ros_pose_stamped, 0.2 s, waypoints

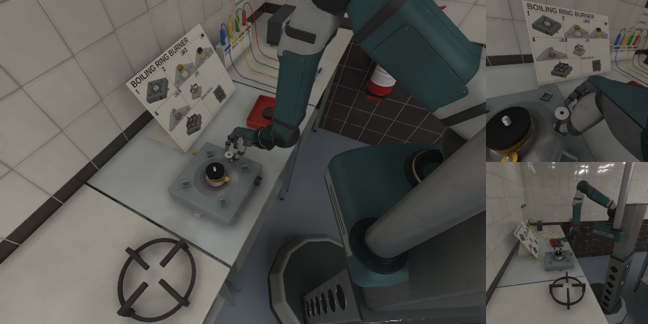R 324 429 73, -17 55 -82, 96 29 0, 25, tips 15 20 124, 15 75 125, 7 43 74. Base. Camera -167 387 705, 58 0 -81, -4 -100 -3
pose: {position: {x: 0.3245, y: 0.4286, z: 0.0727}, orientation: {x: -0.567, y: -0.767, z: -0.179, w: 0.242}}
gripper: {position: 0.0245}
thumb: {thumb_x: 0.0153, thumb_y: 0.0196, thumb_z: 0.1242}
index: {index_x: 0.0148, index_y: 0.0748, index_z: 0.1252}
middle: {middle_x: 0.0066, middle_y: 0.0434, middle_z: 0.0738}
base: {forward: 0.0000, left: 0.0000, turn_left: 0.000}

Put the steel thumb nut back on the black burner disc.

pose: {position: {x: 0.3240, y: 0.4286, z: 0.0661}, orientation: {x: -0.566, y: -0.767, z: -0.179, w: 0.243}}
gripper: {position: 0.0224}
thumb: {thumb_x: 0.0153, thumb_y: 0.0186, thumb_z: 0.1242}
index: {index_x: 0.0148, index_y: 0.0738, index_z: 0.1252}
middle: {middle_x: 0.0066, middle_y: 0.0434, middle_z: 0.0739}
base: {forward: 0.0000, left: 0.0000, turn_left: 0.001}
